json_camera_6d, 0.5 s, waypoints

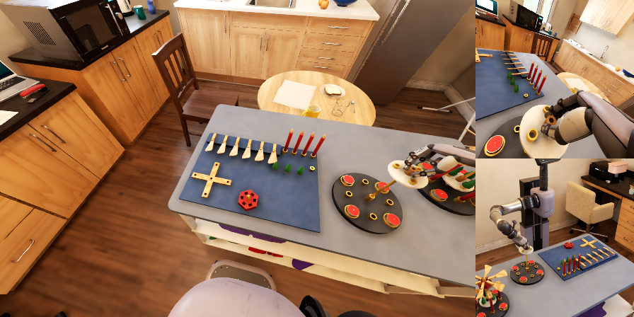R 473 30 461, -38 61 70, -20 -79 58, 10, tips 13 26 104, 20 47 106, 5 50 105, -9 36 47. Base. Camera 609, 0 -59 -81
{"arm": {"position": [0.473, 0.030, 0.461], "rotation": [-0.903, -0.079, -0.422, -0.201, -0.791, 0.578], "gripper": 0.010, "thumb": [0.013, 0.026, 0.104], "index": [0.020, 0.047, 0.106], "middle": [0.005, 0.050, 0.105], "ring": [-0.009, 0.036, 0.047]}, "base": [0.000, 0.000, 0.000]}

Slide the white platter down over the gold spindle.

{"arm": {"position": [0.470, 0.035, 0.470], "rotation": [-0.887, -0.042, -0.461, -0.244, -0.805, 0.541], "gripper": 0.000, "thumb": [0.014, 0.042, 0.099], "index": [0.018, 0.040, 0.102], "middle": [0.005, 0.041, 0.102], "ring": [-0.009, 0.036, 0.047]}, "base": [0.000, 0.000, 0.000]}
